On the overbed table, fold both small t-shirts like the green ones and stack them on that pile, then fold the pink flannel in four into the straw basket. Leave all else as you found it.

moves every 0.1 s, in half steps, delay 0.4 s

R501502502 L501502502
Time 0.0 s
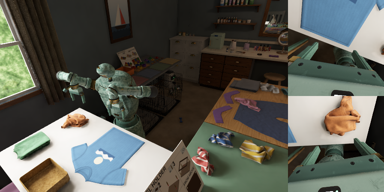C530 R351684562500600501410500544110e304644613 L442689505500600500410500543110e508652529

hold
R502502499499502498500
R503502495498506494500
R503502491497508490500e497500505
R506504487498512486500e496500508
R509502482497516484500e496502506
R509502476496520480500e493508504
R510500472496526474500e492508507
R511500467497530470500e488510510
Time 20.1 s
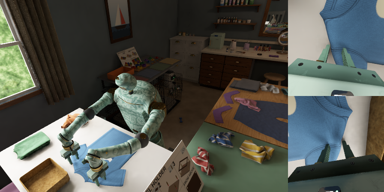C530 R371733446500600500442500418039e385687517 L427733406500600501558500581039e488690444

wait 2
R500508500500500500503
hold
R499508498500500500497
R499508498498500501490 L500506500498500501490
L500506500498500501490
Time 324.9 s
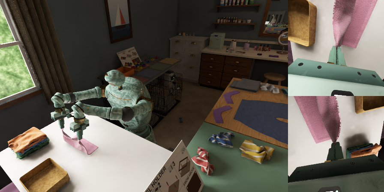C530 R341699486492598480442479421002e335678561 L384699456484598485555521581004e464660470

R484538476506500498500 L484538476503500497500
R484538478504500499500 L484536478505500496500
R489524487 L489524487
hold
R501500504500500500500
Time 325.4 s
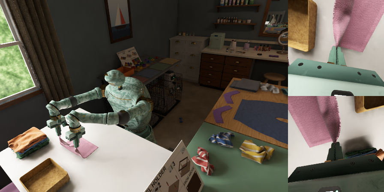C530 R336709479496599485442485420002e340683554 L380709449486599490556516581004e456668472

R501500504
hold
hold
hold
hold
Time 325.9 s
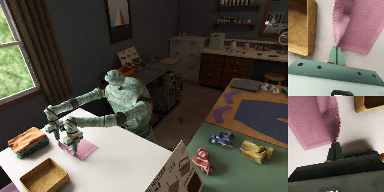C530 R335712478496599485442486420002e342684553 L378712447487599491557514581004e453670473

hold
hold
R512496517497500503500 L513500515498500501500
R523494533493500504500 L524500530494500502500
R528492541493500504500 L529500537493500504500e555482476
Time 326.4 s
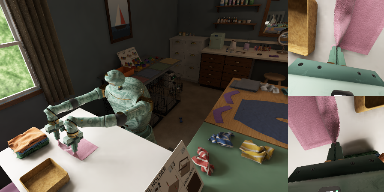C530 R335712478496599485442486420002e342684553 L378712447487599491557514581004e453670473

R528494541495500504500 L529502537493500504500
R528506541495500504500 L528510535495500504500
R528516541495500504500 L530518535495500504500
R527520544495500504500e477518535 L530520535495500504500
R529520543496500501500 L529520537495500504500
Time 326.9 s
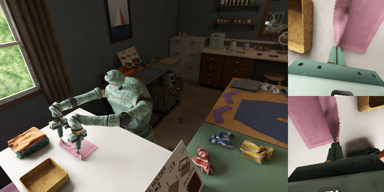C530 R340710485492598480442479421002e335686561 L383712454484598486556521580004e463667468

R525526540496500501500 L526526534497500503500
R524534534495500504500 L522532531495498504500
R523540533495500504500 L522538529495498504500
R523538533495500504500 L521536527495500504500
R517538528495500504500 L520534523
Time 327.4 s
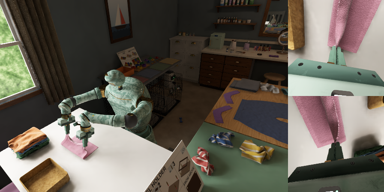C530 R347715496489596475443473422002e329691571 L390717463480596481555527579003e473668464

R516540522497500503500 L516532518496500501500
R513540521497500503500 L514534517494500502500
R512536519496500501500 L511530515495500504500
R508522512496500501500 L507518510
R504508505
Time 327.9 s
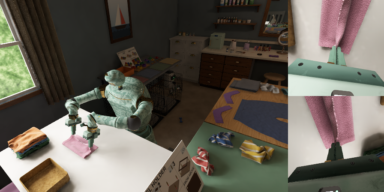C530 R352725503485595471444468424002e327698578 L395726469478595477554532578003e477671462

hold
hold
R501502504500500500510 L504502505498500501510
R504502505500500500511 L509502510
R504500507 L513500513
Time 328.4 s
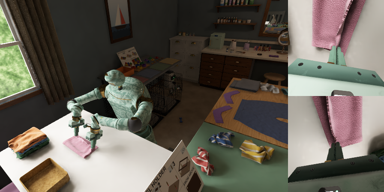C530 R354730506484594469444466424002e326701580 L397730471476594475553534578003e478673461

R505500509500500500508 L513500515500500500508
R509500514502500499500 L515500520502500499500
R512500517504500499507 L519500527503500497507
R512500519504500499500e499494503 L524500530505500496500
R511498520503500497504 L524498528505498496504
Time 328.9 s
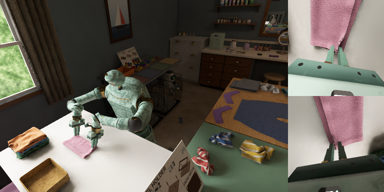C530 R355729507484594469444466424021e326701581 L399729473476594475553535577021e479672461

R507486517501506496500 L523486518504492501500
R502472512498514494503 L523472507506486504504
R499464511498518494500 L523464501506484506500
R499466511498516494500 L521466500506484504500
R500480506499510498500 L513480500503490503500
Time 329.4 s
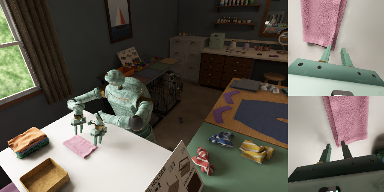C530 R357728511486595471442469425032e325699583 L404728479478595477552531580032e482669461

hold
hold
hold
R495498497496514495503 L513492489504484505500
R487494494493530492505 L526486475506470511504
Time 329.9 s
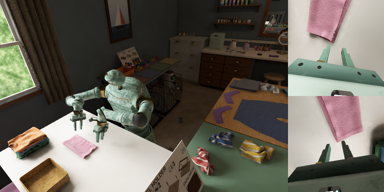C530 R357721513486595472433470432035e324692583 L409721479476595479542530586036e487665462

R484492490493536492500 L532484469508464512500
R484494490493536492500 L530484469508464512500
R486494490493536490500 L530484469508464512500
R487494492493536490504 L530484469508464512504
R484492490493536492500e499492498 L530484469508464512500
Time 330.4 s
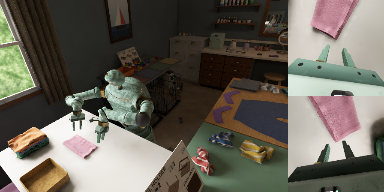C530 R355720512485595471421471446040e324691584 L413719475475594478524528593040e494664461

R484492490493534492500 L530484469508466512500
R486494490493534492500 L530486469507466510500
R486494490493534492500 L528486470507464510500
R486498490493534492500 L526490471508466512500
R488504489495532491503 L526498471508470512504
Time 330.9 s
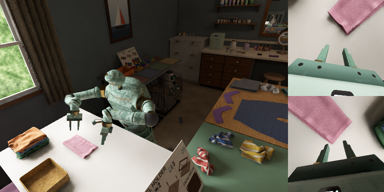C530 R350718509484594470405477479044e324689584 L421714466471593476487520597044e506663462

R492508488495530491500 L524502469508470512500
R490506488495530491500 L524502469508470512500
R490506488494530494500 L524502469510470512500
R490506488494532494500 L524502471510470512500
R490506488495530491500 L524502471508470512500
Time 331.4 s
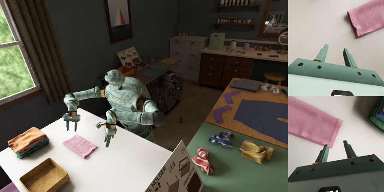C530 R347718506482594471402484507047e324687583 L427712458469592475459511591048e516665464

R490506488495530491504 L524500471507470510503
R490506488493530492500 L524502471509470510500
R490506488493530492500 L522502470510470512500
R490506488495530491500 L522502470508470512500
R490506488496528493500 L522500472508472512500
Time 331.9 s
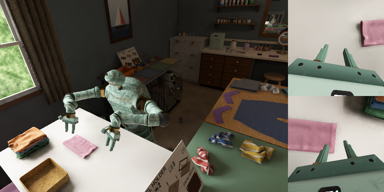C530 R344719502481594472407492535051e324686581 L434712450466590473435498576052e524668465

R494504494497518497500 L515502482504482507500
hold
R501502502
hold
R500504500 L501500502
